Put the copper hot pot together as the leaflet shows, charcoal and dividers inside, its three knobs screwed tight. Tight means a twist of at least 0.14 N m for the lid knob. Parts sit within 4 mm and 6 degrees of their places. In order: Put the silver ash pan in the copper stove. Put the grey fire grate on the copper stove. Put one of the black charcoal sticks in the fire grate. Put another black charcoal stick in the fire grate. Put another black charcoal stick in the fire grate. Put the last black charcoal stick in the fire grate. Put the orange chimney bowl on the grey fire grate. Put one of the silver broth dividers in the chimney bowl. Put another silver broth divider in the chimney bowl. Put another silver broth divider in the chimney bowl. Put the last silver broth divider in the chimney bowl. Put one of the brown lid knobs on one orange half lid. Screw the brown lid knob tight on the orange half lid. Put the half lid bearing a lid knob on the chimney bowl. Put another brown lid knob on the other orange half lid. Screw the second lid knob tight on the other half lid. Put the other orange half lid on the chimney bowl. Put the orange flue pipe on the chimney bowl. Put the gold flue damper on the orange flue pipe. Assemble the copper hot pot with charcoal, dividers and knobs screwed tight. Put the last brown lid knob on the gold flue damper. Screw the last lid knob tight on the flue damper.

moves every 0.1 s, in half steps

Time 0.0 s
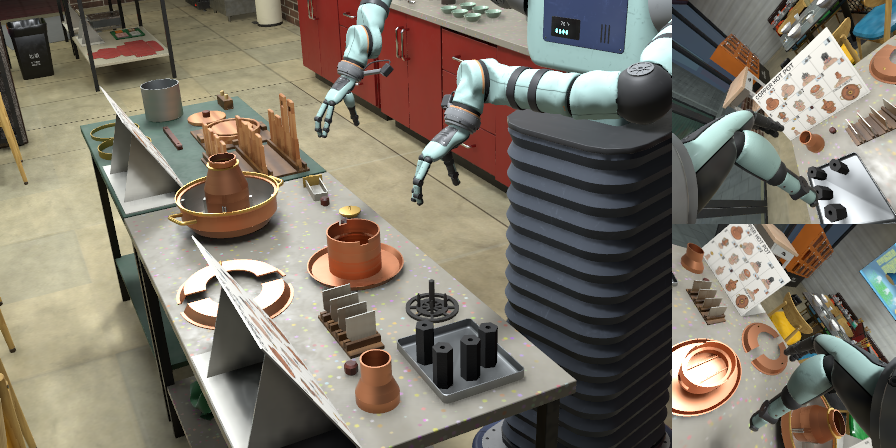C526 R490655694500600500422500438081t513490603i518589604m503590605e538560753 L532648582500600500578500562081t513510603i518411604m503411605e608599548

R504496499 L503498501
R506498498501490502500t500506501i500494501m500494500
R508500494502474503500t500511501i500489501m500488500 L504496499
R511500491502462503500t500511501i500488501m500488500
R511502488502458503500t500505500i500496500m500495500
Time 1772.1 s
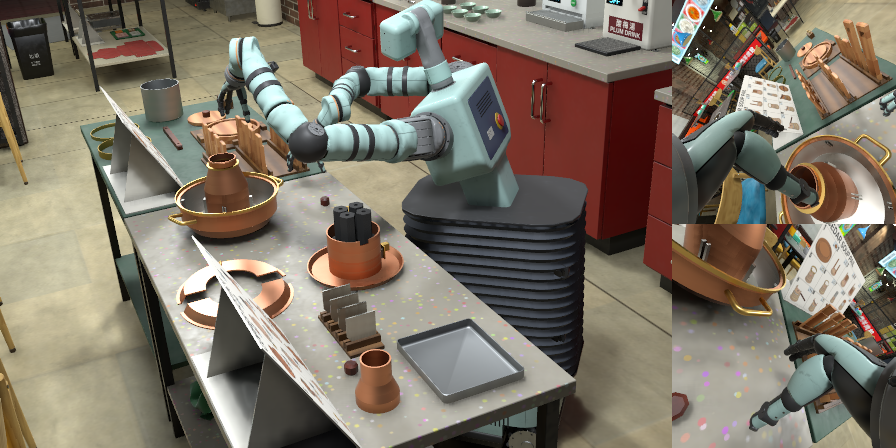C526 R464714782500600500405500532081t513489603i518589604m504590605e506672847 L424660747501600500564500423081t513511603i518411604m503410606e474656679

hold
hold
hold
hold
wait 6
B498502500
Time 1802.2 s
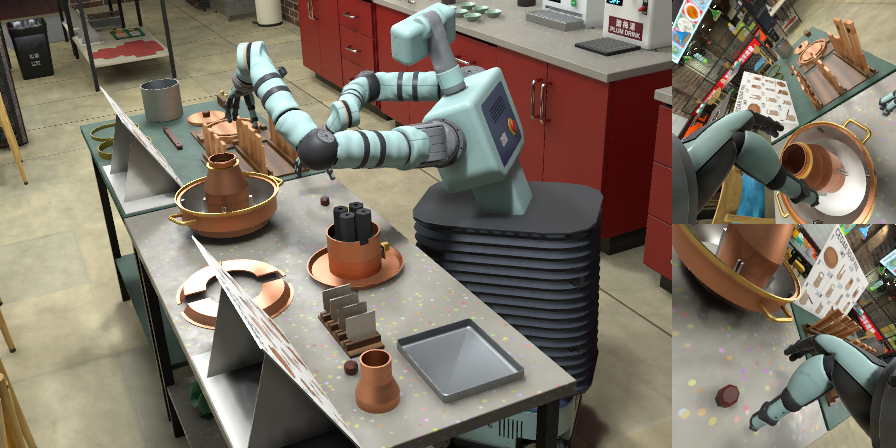C526 R470715771501600499406501533081t513489603i518589604m504590605e513673834 L430661736501600500564499423081t513511603i518411604m503410606e480656666

hold
hold
hold
hold
hold
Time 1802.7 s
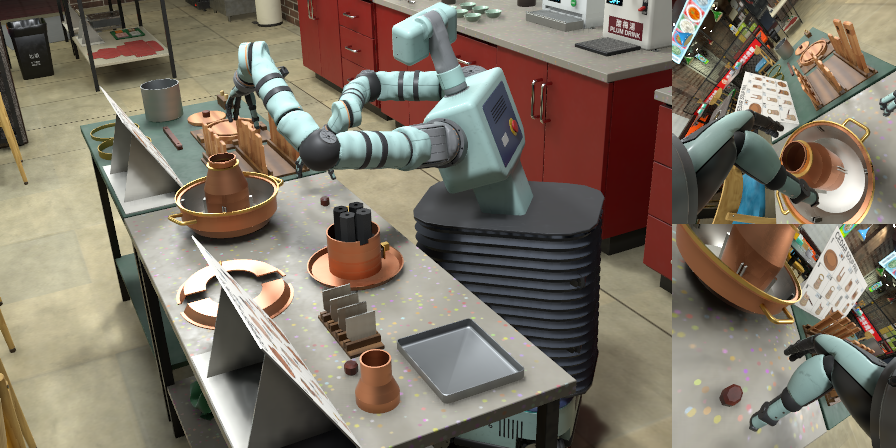C526 R470714769500600500406500533081t513489603i518589604m504590605e513672834 L431660734501600500564500423081t513511603i518411604m503410606e480656665

hold
hold
hold
hold
B503498500
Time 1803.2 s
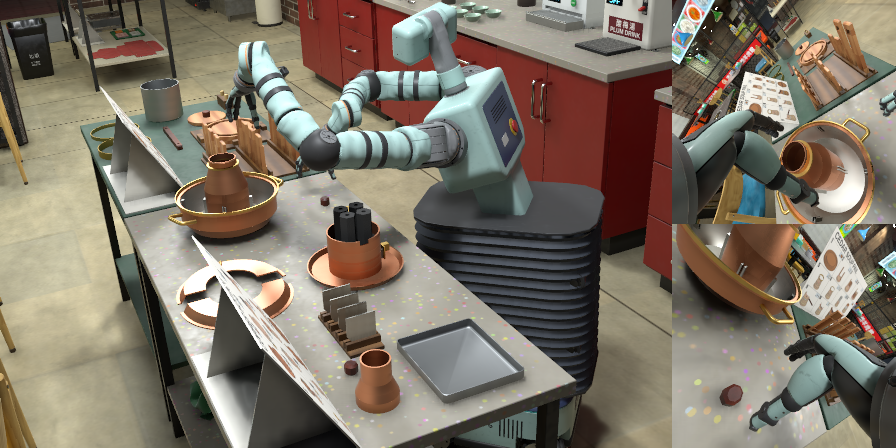C526 R471714769500600500405500533081t513489603i518589604m504590605e513672834 L431660734501600501564500423081t513511603i518411604m503410606e480656665

B511490501
B522481502
B528477502
B525479502
B515487501
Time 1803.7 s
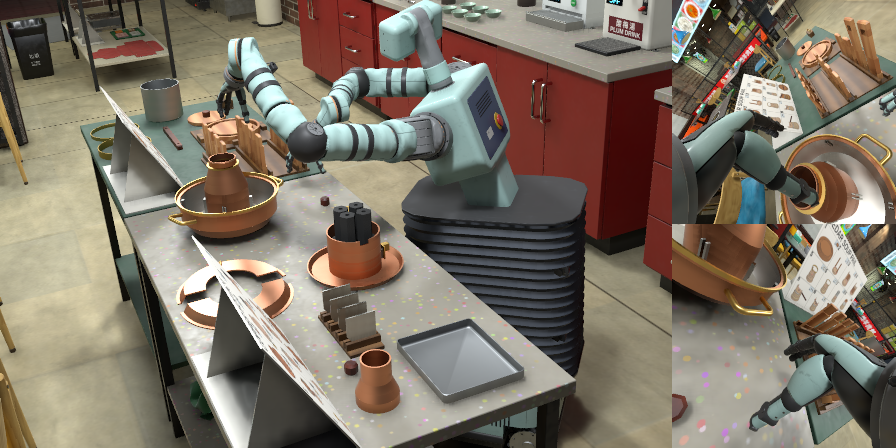C526 R462715784501600499405501532081t513489603i518589604m504590605e506672846 L423661749501600500565499424081t513511603i518411604m503410606e474656678

hold
hold
hold
hold
hold
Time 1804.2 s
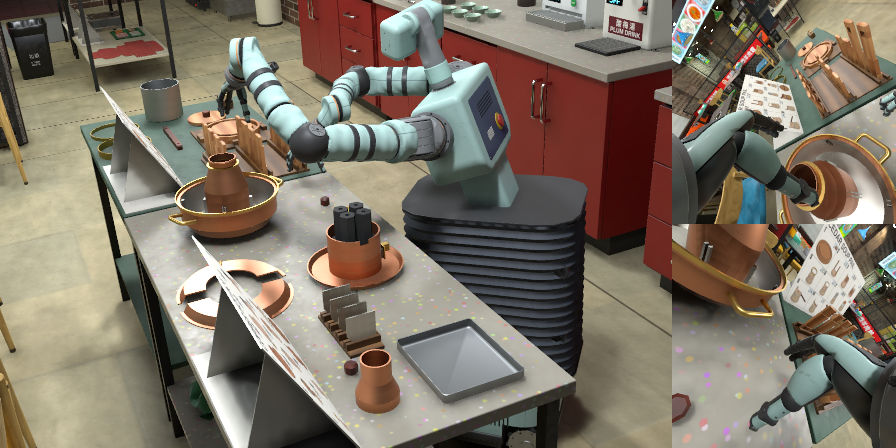C526 R463714782500600500405500532081t513489603i518589604m504590605e505672847 L424660747501600501565500424081t513511603i518411604m503410606e474656679

hold
hold
hold
hold
hold
